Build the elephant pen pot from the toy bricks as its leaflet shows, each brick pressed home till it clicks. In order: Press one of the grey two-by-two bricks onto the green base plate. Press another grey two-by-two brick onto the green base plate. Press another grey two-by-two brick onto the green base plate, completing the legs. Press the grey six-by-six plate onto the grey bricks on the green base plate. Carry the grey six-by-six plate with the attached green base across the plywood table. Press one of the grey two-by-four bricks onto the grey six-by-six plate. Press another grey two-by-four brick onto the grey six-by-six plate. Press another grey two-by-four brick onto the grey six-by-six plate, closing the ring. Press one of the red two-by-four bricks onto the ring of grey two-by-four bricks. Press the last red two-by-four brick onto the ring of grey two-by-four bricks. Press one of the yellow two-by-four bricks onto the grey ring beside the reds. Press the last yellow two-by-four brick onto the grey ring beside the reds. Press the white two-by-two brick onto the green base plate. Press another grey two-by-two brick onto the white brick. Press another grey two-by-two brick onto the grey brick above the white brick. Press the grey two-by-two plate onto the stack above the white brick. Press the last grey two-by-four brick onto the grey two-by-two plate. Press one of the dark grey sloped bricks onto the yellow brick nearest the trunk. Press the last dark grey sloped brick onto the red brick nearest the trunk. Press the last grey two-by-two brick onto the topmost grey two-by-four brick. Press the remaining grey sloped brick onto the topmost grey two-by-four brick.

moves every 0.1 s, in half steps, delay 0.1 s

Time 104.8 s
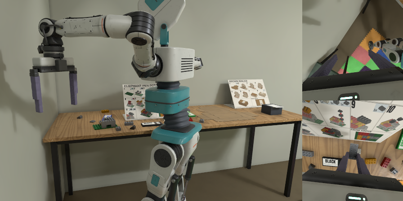C512 R516595641501600500598499522031e588510664 L416544432500600500551500586128e490478420

R380500455501492503500e355552531
R381498453499492502500
R382498454499492502500
R381500456499492502500
R380498455501494503500
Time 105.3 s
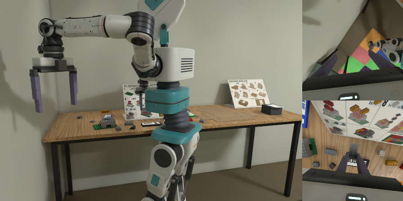C512 R484595628501600500596499528031e549524671 L416544432500600500551500586128e490478420

R381498453501494503500
R382498454501492503500e385504458
R381500456499492502500
R381500456499492502500
R381500456501492503500
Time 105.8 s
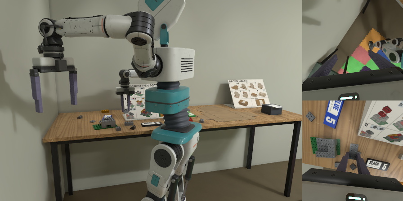C512 R454595617501600500594499533031e515528660 L416544432500600500551500586128e490478420

R380498457501492503500
R381502456500492504500
R386506459500494504500
R415518470501494503500
R450528482
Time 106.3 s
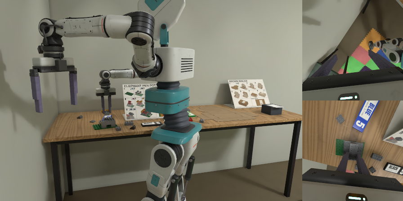C512 R420596604502600500592499540031e490527637 L416544432500600500551500586128e490478420

R477528495
R494518501
R499510502
hold
hold
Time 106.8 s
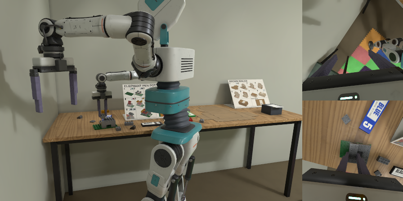C512 R416601603500600500591500541031e486528629 L416544432500600500551500586128e490478420

hold
hold
hold
R502500501
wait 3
R495506497505500503500
R490514494508500505500
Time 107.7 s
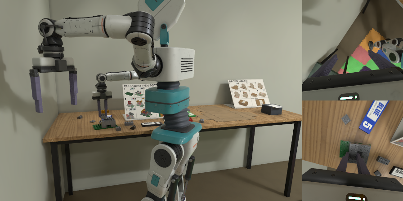C512 R416601603500600500591500541031e486528630 L416544432500600500551500586128e490478420

R494524494
R498528499e497504493
R502520501e498500499
R503510499e502504501
R503508499
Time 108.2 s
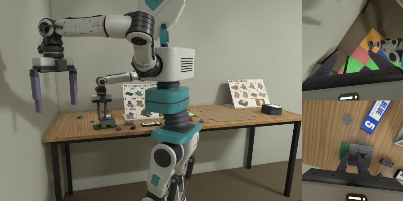C512 R415606602498600504591500541031e485529628 L416544432500600500551500586128e490478420

R500506500
R500504500
R500504500
R500510500
R500518500498500499500
R501526498497500498500
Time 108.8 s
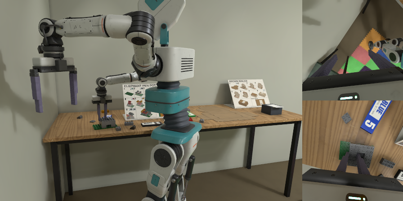C512 R415607602498600504591500541031e485530627 L416544432500600500551500586128e490478420

R501532498495500497500
hold
hold
hold
R499508502502500501500
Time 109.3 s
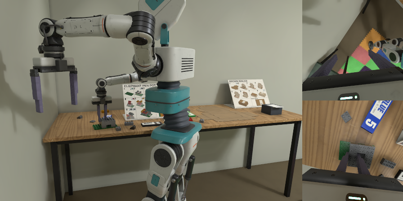C512 R415609602499600502591500541031e485531626 L416544432500600500551500586128e490478420

R497498501503500502500
R499494502
R500494500
hold
R500502500
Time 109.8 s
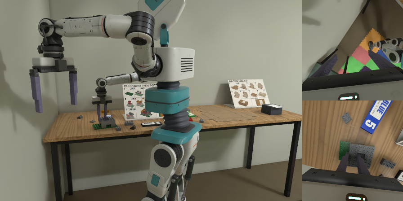C512 R415608602498600504591500541031e485531627 L416544432500600500551500586128e490478420

hold
R501504498
R501508498
R501516498498500499500
R501524498
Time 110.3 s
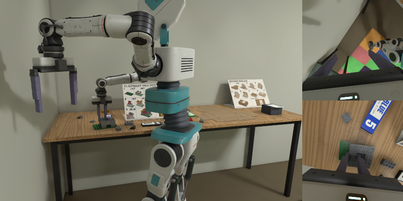C512 R415609602498600503591500541031e485531627 L416544432500600500551500586128e490478420

R501530498497500498500
hold
hold
hold
R500514500502500501500
R500504500503500502513
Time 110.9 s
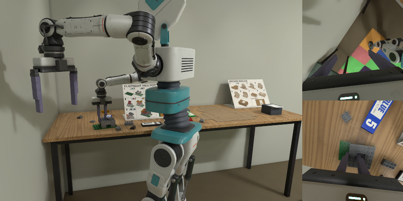C512 R415610602499600502591500541031e485532626 L416544432500600500551500586128e490478420

R500502500
hold
R499502502
R499496502
R500474500
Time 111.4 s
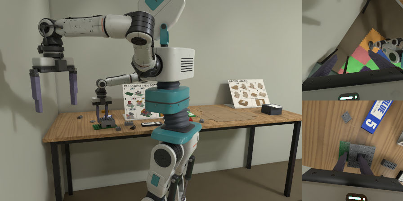C512 R415610602498600504591500541044e485532627 L416544432500600500551500586128e490478420

R499454502500500500460
R493464515500500500460
R487486527500500500460
R486500534
R486504529500500500476
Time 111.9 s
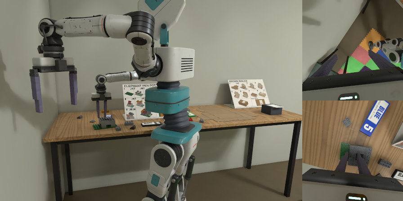C512 R414603604498600504591501541035e485529628 L416544432500600500551500586128e490478420

R491508518
R496512507
R500516500
R500520500
R500522500
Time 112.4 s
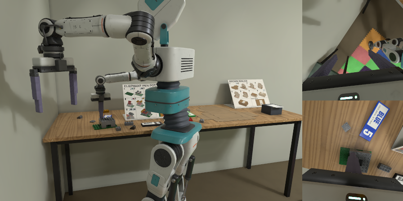C512 R411605609498600503591500541000e485529627 L416544432500600500551500586128e490478420

R500530500e499506494
R500530500
hold
hold
R500514500
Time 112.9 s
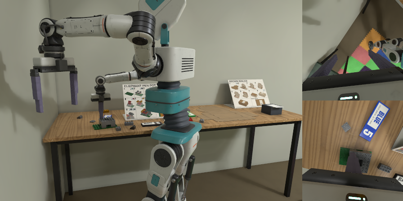C512 R411605610498600503591500541000e484528626 L417544432500600500551500586128e490478420

R502498501500500500540
R512478510500500500540
R529460525500502500540
R555464547498504499540
R580480565497506498540
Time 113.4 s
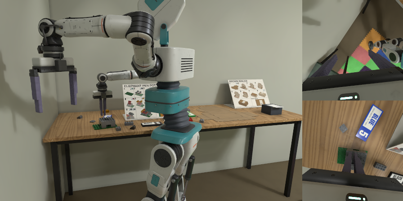C512 R414601612498600503591500541010e487527632 L416544432500600500551500586128e490478420

R594492572494508498521e582500599
R601496569492508497500
R603496565493508496500
R605496562493508496500
R607496556493508496500
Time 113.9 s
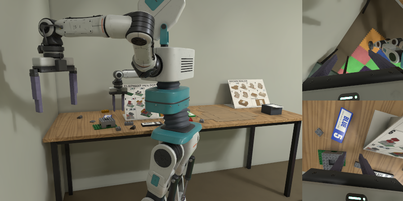C512 R439597630499600499594501534052e510528657 L416544432500600500551500586128e490478420

R609496552493508496500e607490549
R610498546493508496500e607484540
R613498543493508496500
R616498538493508496500
R616500533493508496500
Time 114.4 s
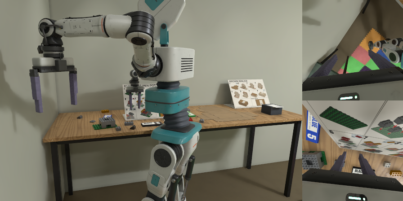C512 R469596644501600493596501527052e540525670 L416544432500600500551500586128e490478420

R616502526495508497500
R616502522495508497500
R618506515492508497500
R620510509492508497500
R618512504495508497500
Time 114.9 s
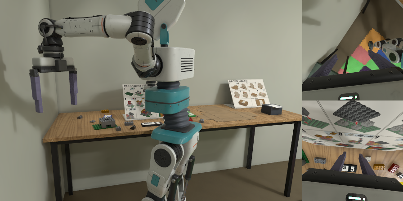C512 R505597651502599486598501519052e573517669 L416544432500600500551500586128e490478420

R619514499493508496500
R619514495492508497500
R618514489494508498500e586442439
R618514485494508498500
R616512481494508498500
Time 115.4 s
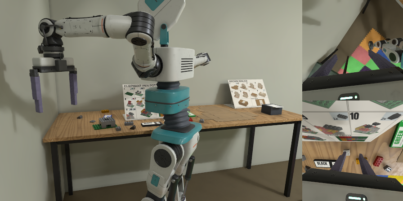C512 R537601650502598481599500511052e600501656 L416544432500600500551500586128e490478420

R617512477494506498500
R615516471494506498500e542450434
R613522467494508498500e534460439
R603526468496506500500e521470452
R568526479497504498500e509486478
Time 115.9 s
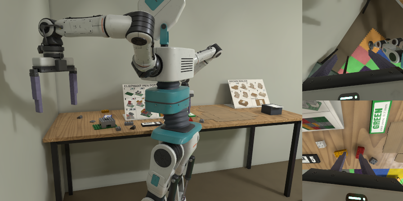C512 R566605643500597476600501505052e614486637 L416544432500600500551500586128e490478420

R530524490
R509516496
hold
hold
hold
R497518501
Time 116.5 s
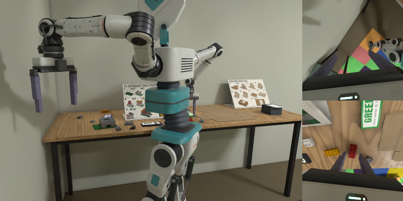C512 R575610640501597474600500503052e615485635 L416544432500600500551500586128e490478420

R497534501
R497530501
R500520500500500500460
R500510500500500500460
R500502500500500500460
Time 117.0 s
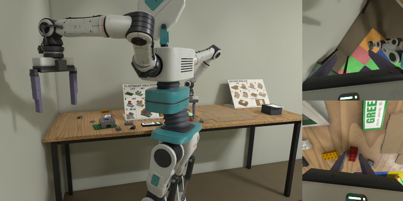C512 R575616640501597474600500503052e613489640 L416544432500600500551500586128e490478420

hold
hold
R500500500500500500469
R500498500
R500488500
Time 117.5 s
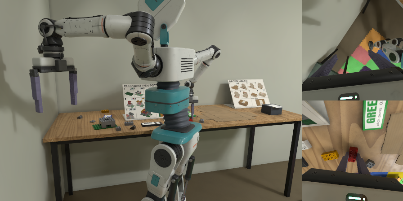C512 R575616640501597474600500503031e613489640 L416544432500600500551500586128e490478420

R494472501500498500500
R460454510500486500500
R422442522500474500500e492512516
R397450525500466500500e477536544
R385462524500462500500e460554567
